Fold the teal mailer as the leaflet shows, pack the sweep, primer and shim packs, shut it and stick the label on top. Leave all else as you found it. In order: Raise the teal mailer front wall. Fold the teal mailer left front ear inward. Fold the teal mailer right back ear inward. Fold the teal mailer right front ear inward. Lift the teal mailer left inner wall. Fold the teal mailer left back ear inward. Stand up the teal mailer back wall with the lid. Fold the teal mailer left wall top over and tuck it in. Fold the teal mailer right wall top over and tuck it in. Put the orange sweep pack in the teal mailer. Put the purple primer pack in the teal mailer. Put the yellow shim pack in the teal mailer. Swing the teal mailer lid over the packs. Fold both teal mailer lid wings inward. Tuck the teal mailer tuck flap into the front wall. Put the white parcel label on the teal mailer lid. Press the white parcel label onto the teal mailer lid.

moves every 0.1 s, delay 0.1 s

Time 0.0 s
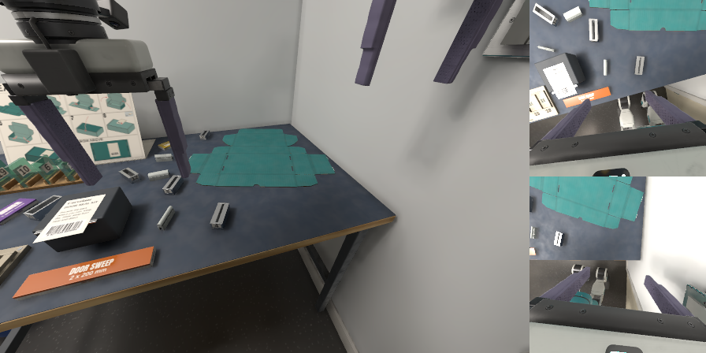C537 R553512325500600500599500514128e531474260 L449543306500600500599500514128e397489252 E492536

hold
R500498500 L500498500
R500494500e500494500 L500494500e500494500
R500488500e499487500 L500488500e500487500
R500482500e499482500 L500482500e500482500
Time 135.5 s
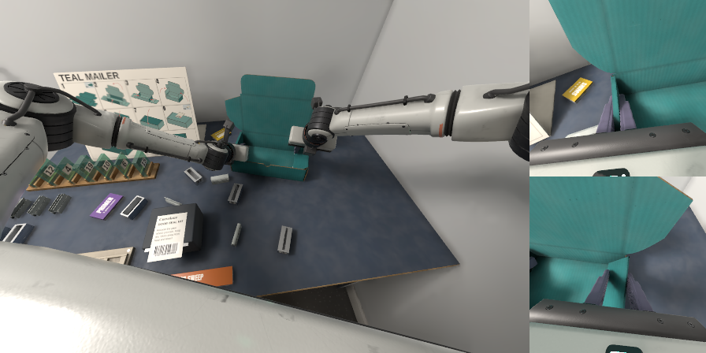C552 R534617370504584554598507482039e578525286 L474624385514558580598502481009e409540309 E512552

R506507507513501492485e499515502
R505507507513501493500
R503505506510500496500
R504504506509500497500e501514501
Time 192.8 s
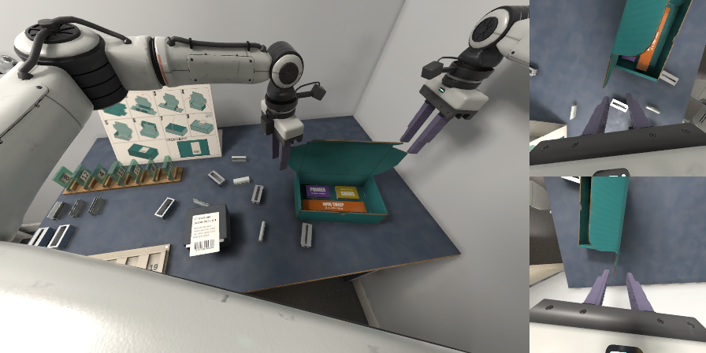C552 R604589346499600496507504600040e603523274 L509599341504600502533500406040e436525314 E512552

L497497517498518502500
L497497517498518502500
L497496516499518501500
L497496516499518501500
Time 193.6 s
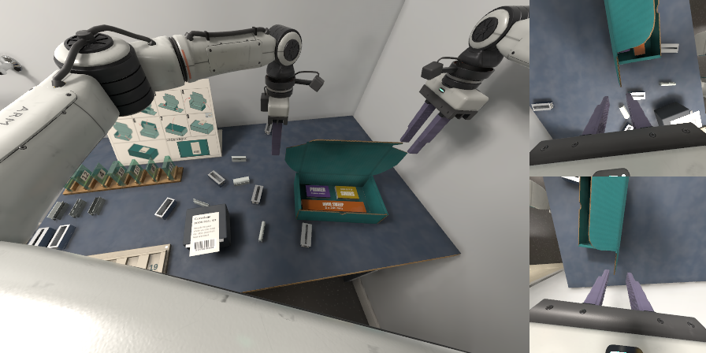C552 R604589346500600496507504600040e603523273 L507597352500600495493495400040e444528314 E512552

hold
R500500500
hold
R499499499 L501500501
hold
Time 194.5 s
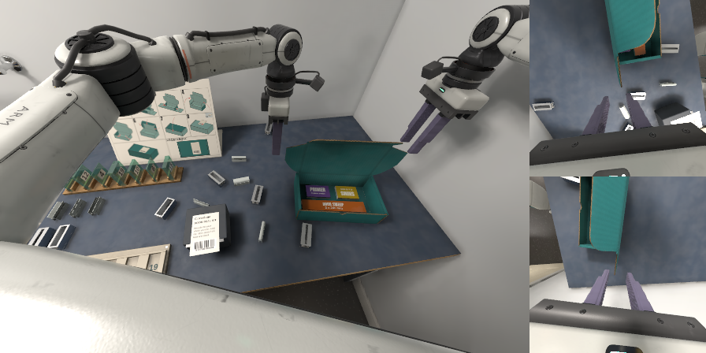C552 R604589346500600496507504600040e603523273 L508597351500600499494499400040e443526314 E512552

R499518497505499500500 L518502492507499499500
R498531495508498499500 L532503496
R499523496506499500500 L525503498
R499507499 L509501500
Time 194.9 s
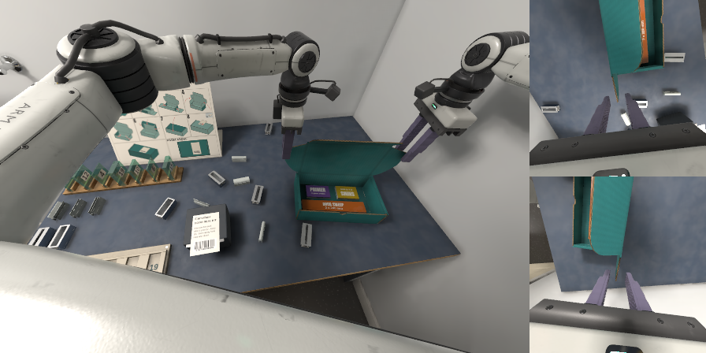C552 R603598344501600505506495600036e611526267 L517598349500600505494505400036e448526313 E512552

R498499500
R499499500500500500464 L499500500500500500464
hold
hold
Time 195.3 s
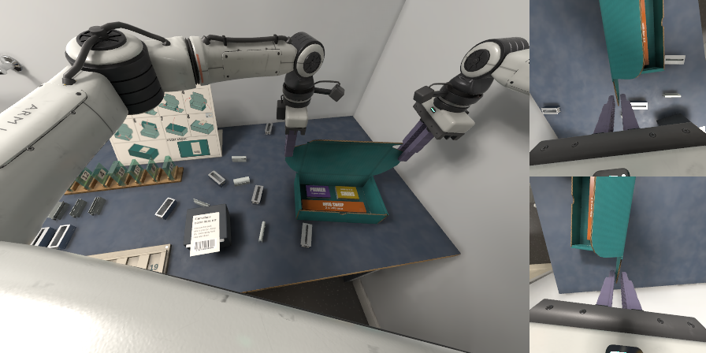C552 R603598344500600505505495600002e612526266 L517598349500600505495505400002e449526313 E512552

hold
R500500499500501500500 L499500500500499500500
R500501495502508501500 L500500496501492499500
R499501491503515501500 L500500491503485499500
R499501490503517501500e512496485 L500501489503482498500
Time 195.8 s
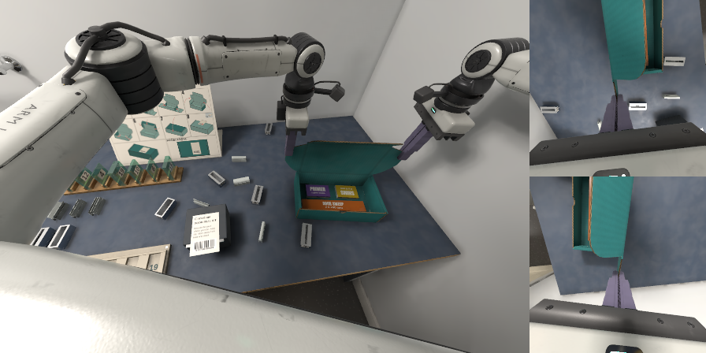C552 R603598343501600507514493599002e615526263 L517598347500600506503506400002e448526313 E512552

R498501490503518502500e511495486 L501501490503482498500e495494500
R498502490503519502500 L502501490503482498500e496492499
R497502490503518502500 L502501490503482498500
R496502490503518502500 L502501490502482497500
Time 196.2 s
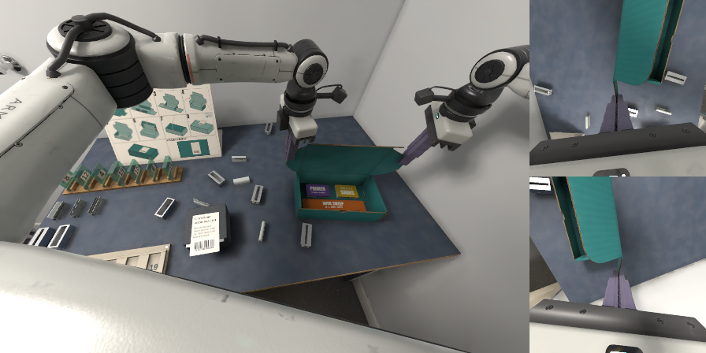C552 R602598338501599512541489591002e620525257 L518599343501599512530511405002e446523313 E512552

R496502490503518503500 L503502490502481497500
R495503491503518503500 L504502491503481497500
R495503491503518503500 L504502491503482497500
R494503491503518503500 L505502491502482497500
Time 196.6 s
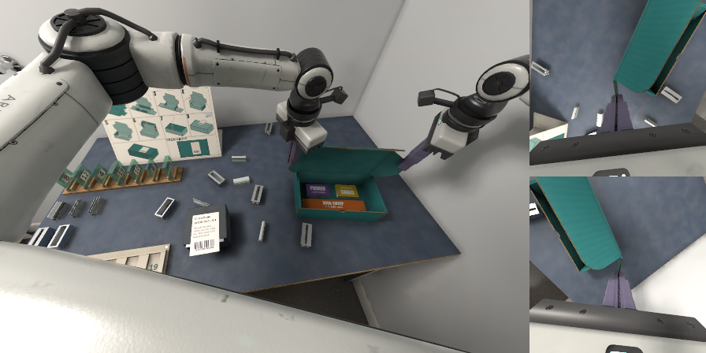C552 R600599334501599517564486575002e623525251 L519600338501599517556513418002e445522313 E512552

R494503492503518504500 L505503491502482496500
R493503493503518504500e504497492 L505503491503482496500
R493503493503518504500 L506502492503482496500
R493503493503518504500 L507502493502482496500e507498499
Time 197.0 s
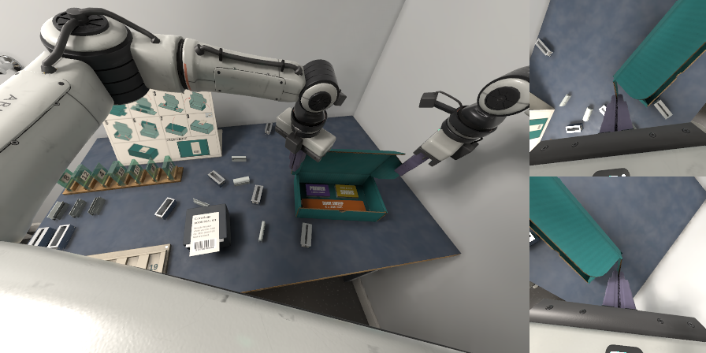C552 R597601331501598522583487554002e626525247 L521601335501598522577513437002e447522313 E512552

R493504494503517504500 L507503494502483496500e506498499
R493504495503517505500 L507503494502483495500e506499499
R492503495503517505500 L507503494503482495500e507501499
R492503495503518505500 L508503495503482495500e507501499
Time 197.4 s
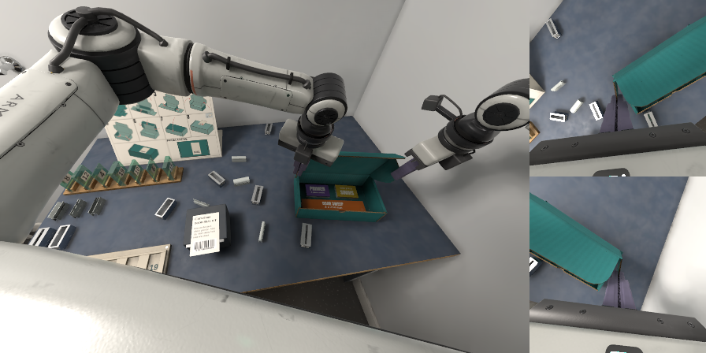C552 R594602328502596526595490529002e627526244 L525602332502596526592509461002e450522313 E512552

R492504496503518505500 L508503495502483495500e507501499
R492504497503517506500 L508503496502483495500e509500498
R492503497503517506500 L508502496503483494500
R492503498503517506500 L508502497503483494500
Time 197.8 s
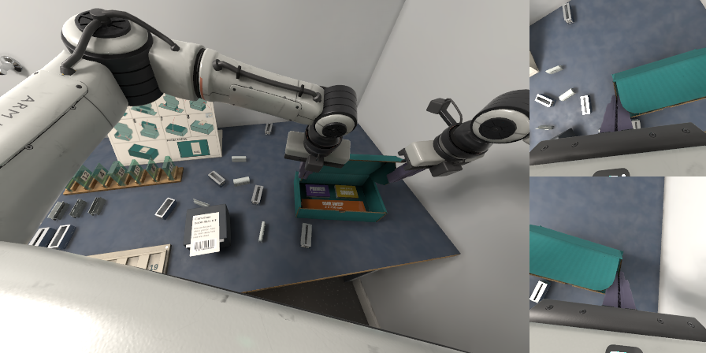C552 R591603326502595531600498502002e628527242 L528603330502595531599502487002e454522312 E512552

R492504498504516505500 L508503497504484494500
R495509495510510503500 L505507495509491496500
R499513491516503501500 L501511491515497498500
R500516489518500499500 L500514488518500499500
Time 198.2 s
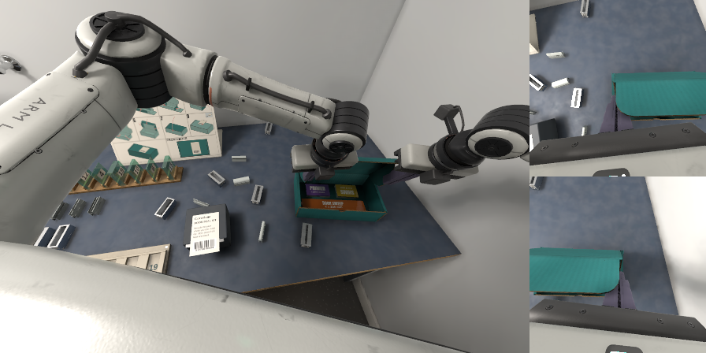C552 R588605325503590543598505483002e631531234 L530606328502590543600495505002e459522311 E512552

R500517490518500499500 L499515490518500499500
R500517492517500499500 L499516492518500499500
R500518493517500499500 L499517493518500499500
R501518494517499498500 L500517494518500500500e526525491
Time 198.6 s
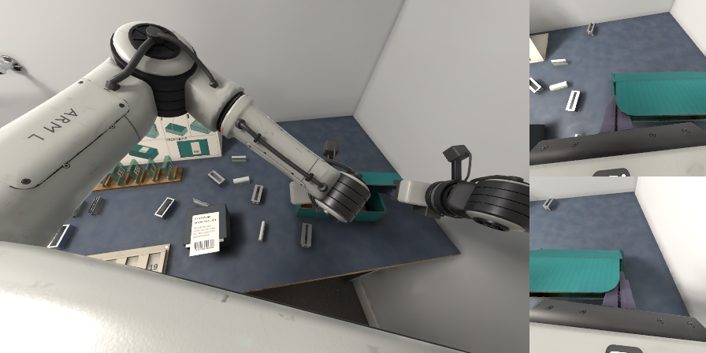C552 R588612321504574567599508485002e634538223 L530613324504575566600492503002e470527308 E512552

R501517494515498497500e500507494 L499516495517501501500e520535492
R502512496509496494500e500508494 L497510497511504505500e508530497
R504506499503494492500 L495505499506506508500e499516500
R503503499499495494500 L497501500502505506500e497507501
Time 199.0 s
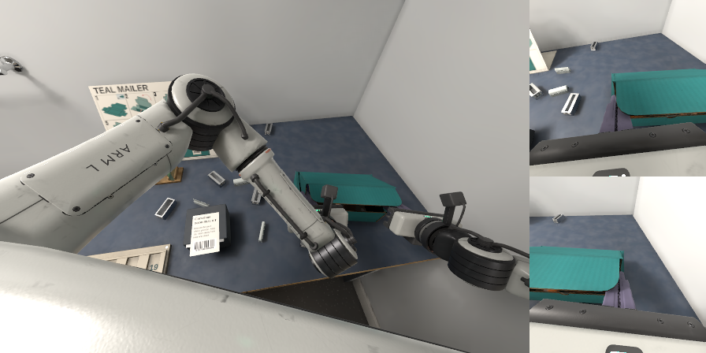C552 R589618319505558581600504492002e634543219 L529618322504559580600496497002e475539305 E512552

hold
hold
R500502500499500500520
hold
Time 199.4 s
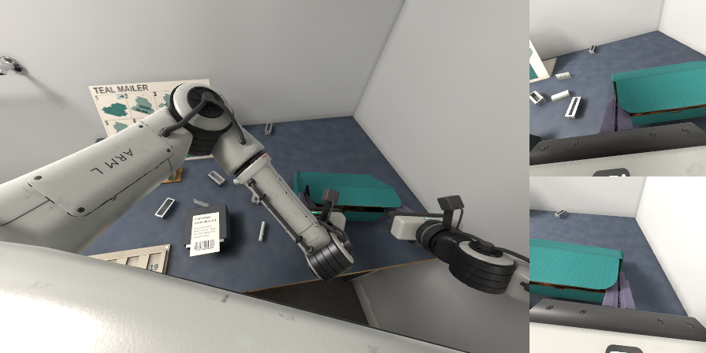C552 R589618319504558581600500495002e634543218 L528619322504559581600500494002e474540306 E512552

hold
hold
R500497498
R500489486500499498500
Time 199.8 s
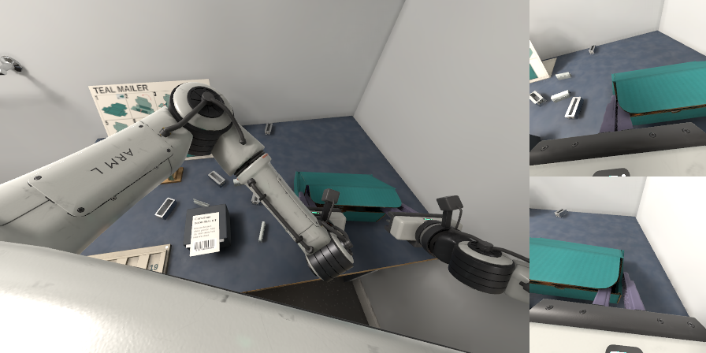C552 R589619319504559581600500495022e634543219 L529619322504559581600500494002e474540306 E512552

R504481476499498497500
R519483481498499498500
R532489493496499499500
R525488502494494498500
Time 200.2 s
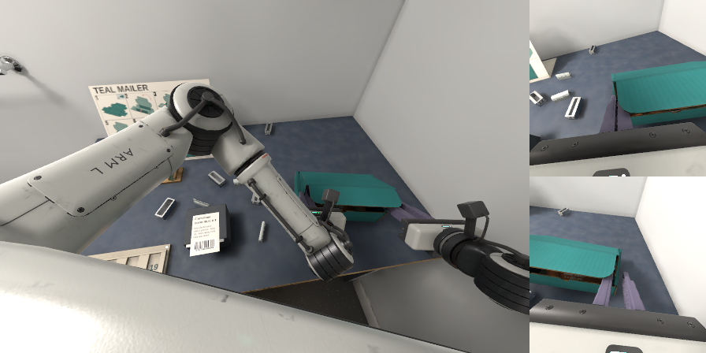C552 R595612311505561579600497497022e634538203 L529619322505559581600500494002e474540306 E512552

R511483506492488497500
R504480508491486495500
R501480508491485495500
R499481508491485495500
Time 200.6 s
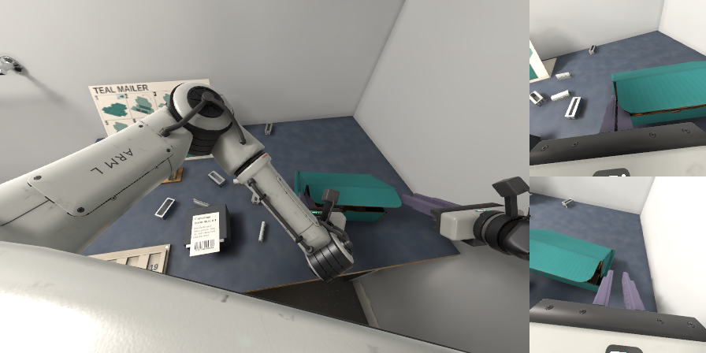C552 R600604314495570572599492514022e634536200 L529619322504559581600500494002e474540306 E512552

R497480508491485495500
R491481508491484495500
R487483507491484495500
R483486507490485495500
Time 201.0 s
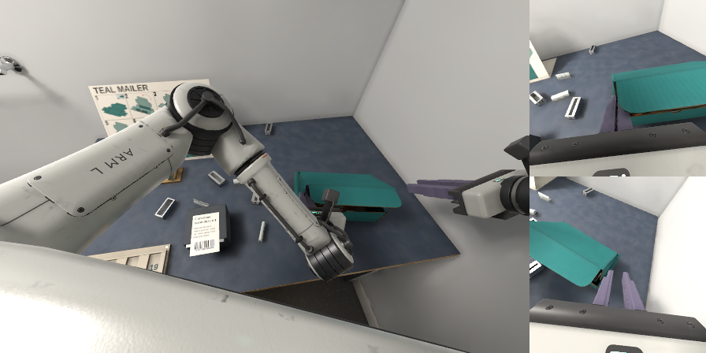C552 R598596317485579559591488539022e634534209 L529619322504559581600500494002e474540306 E512552

R480489506490485495540
R478492506491485495540
R477494505491486495540e496491534
R477495504491486495540e493490537
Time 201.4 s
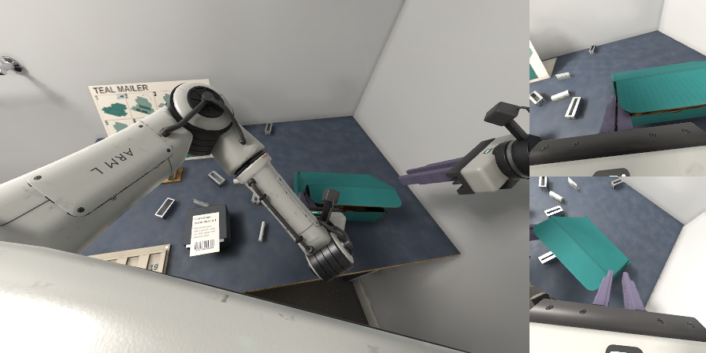C552 R589591320480588543579489561022e633531225 L529619322504559581600500494002e474540306 E512552

R477497504491485495540e491491537
R476499504491485495540e489490536
R476500503491485495540
R477502503492486495540
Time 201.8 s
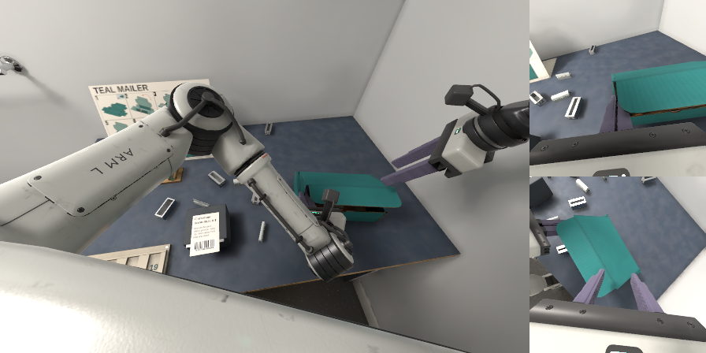C552 R578589321479595525562493578066e628526242 L529618322504559581600500494002e474539306 E512552

R477503503492486495533
R477504502491485495500
R477504502491485495500
R477504502491486495500
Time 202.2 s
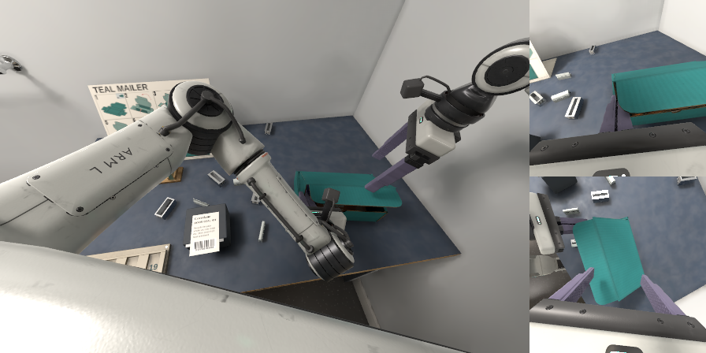C552 R568591322483598507542501591110e619524257 L529618322504559581600500494002e474539306 E512552

R477503502491486496500
R478504503491485495500
R478504503492485495500e468497530
R478503502492486495500e466497528
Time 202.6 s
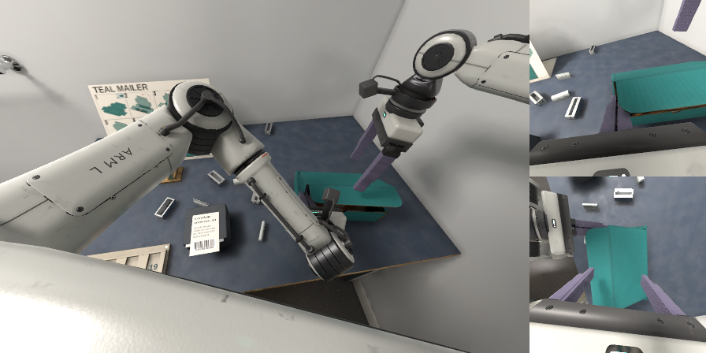C552 R557592324491599489520512597110e606524271 L529618322504559581600500494002e474539306 E512552

R479503502492486495500e466499524
R487502502495491497500
R496501501
L500500500
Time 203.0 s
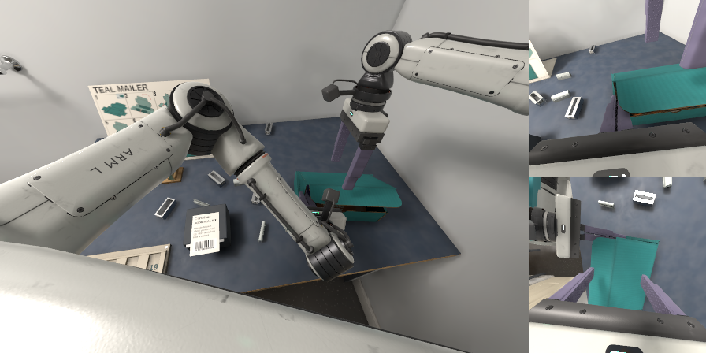C552 R550593324499598479505521598110e596524278 L529618322504559581600500494002e474540306 E512552

R500500500
R500501500500500500500
R501515501499499500500
R503530502498498500500
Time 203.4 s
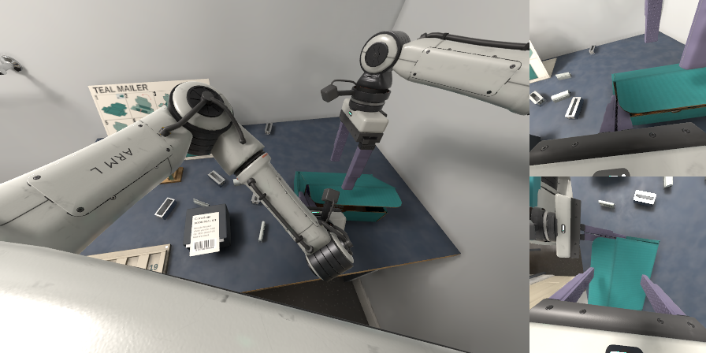C552 R550595324499598479505521598110e596525279 L529618322504559581600500494002e474540306 E512552

R502529501
R500518500 L500500500500500500520
R500508499 L500500500
hold
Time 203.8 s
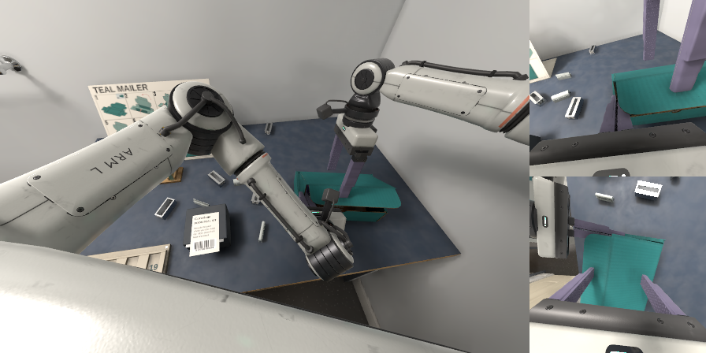C552 R551605325499597477504523597110e595530280 L528619322504559581600501494002e474540306 E512552

hold
hold
hold
L501498499
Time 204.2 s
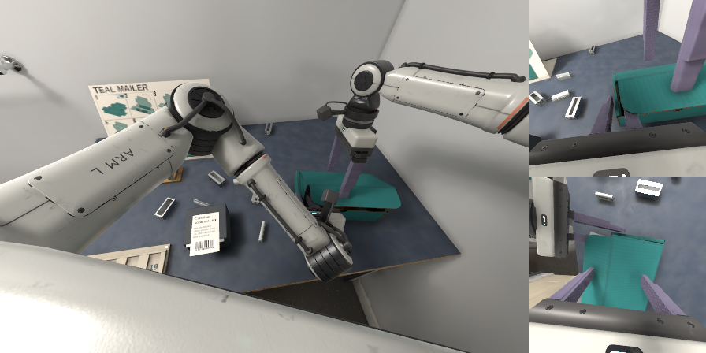C552 R551605324499597477503523597110e595530280 L528619322505558581600500494022e474540306 E512552

L499490488500500501500
L496481476500501502500e507490497
L481482481498501502500e492486505
L466488496495501501478e472486514
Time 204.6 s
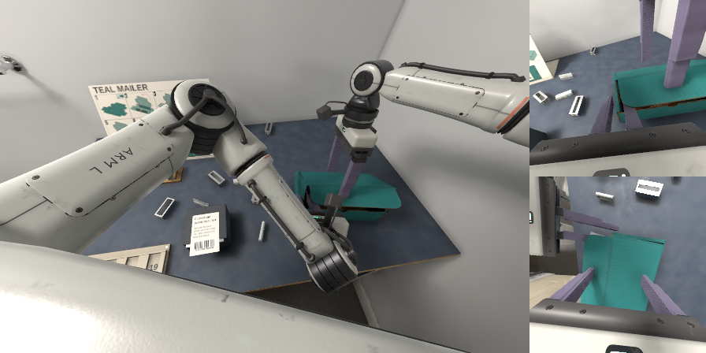C552 R551605324499597477503523597110e595530280 L527614315505559581600502492022e474536306 E512552

L466487512492501497500e453479519
L476483523489503494500e439472518
L483484533487504492500e425472514
L486489541486504491500e422480506
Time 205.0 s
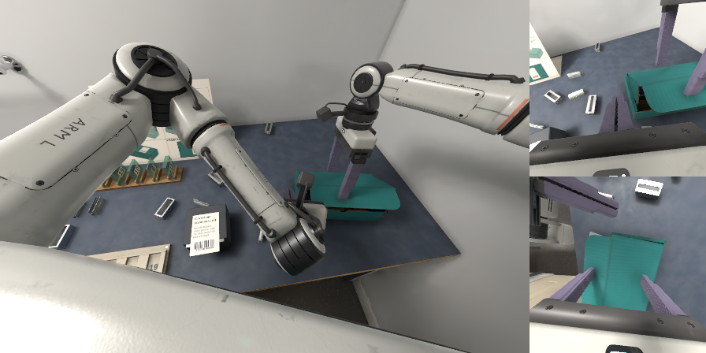C552 R551605324499597477504523597110e595530279 L515608320510567574599497490000e456528312 E512552

L492494545486505490500e430488498
Re500497500 L498498546486505490500e445495494
L509504544486505490500e466505496
L519510541486505490500e486509499
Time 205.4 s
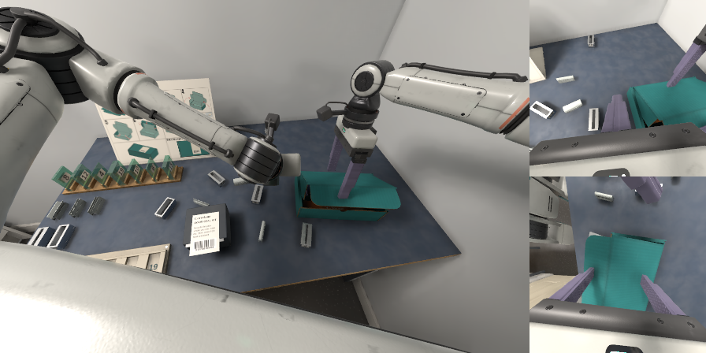C552 R551605324499597477504523597110e595529279 L512604342527579555596478485000e423523312 E512552

L529516534486505490500e507515503
L539518526486505490500e519518505
L545520514487505489500e529523506
L549521504487505489500e531530504
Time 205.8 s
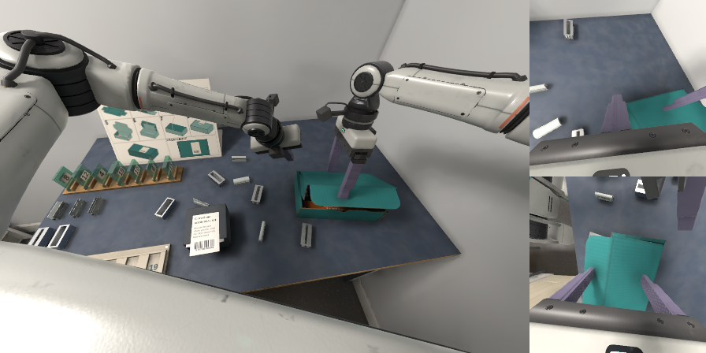C552 R551605324499597477504523597110e595529279 L523610355541584536591462485000e427528313 E512552

L550521497486505490500
L550520493486505490500
L545518491488504491500
L537515491490504493500
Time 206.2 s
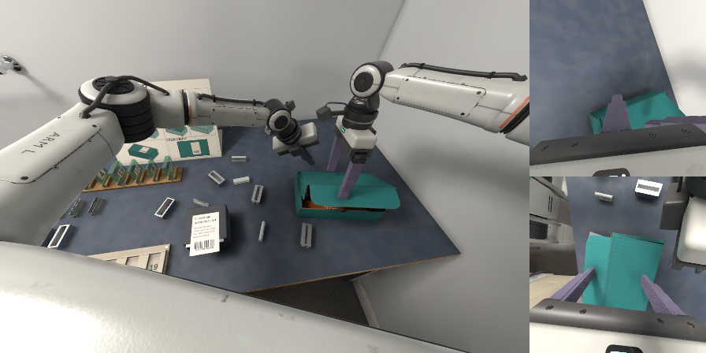C552 R551605324499597477504523597110e595529279 L547619356558581513582444489000e445547313 E512552

L523509493494503496500
L509504496
hold
hold
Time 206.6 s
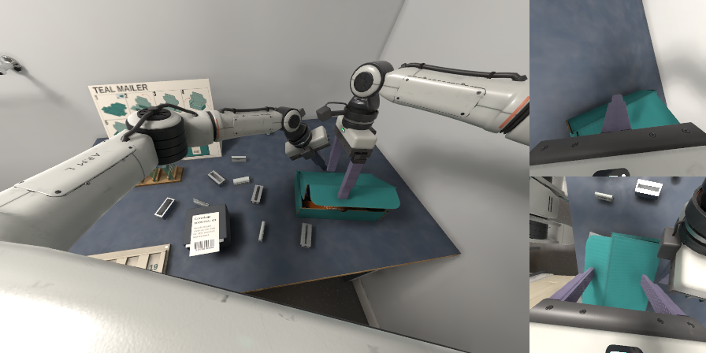C552 R551605324499597477504523597110e595529279 L555623354562578506579439491000e451552311 E512552

hold
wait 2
L500500499
hold
hold
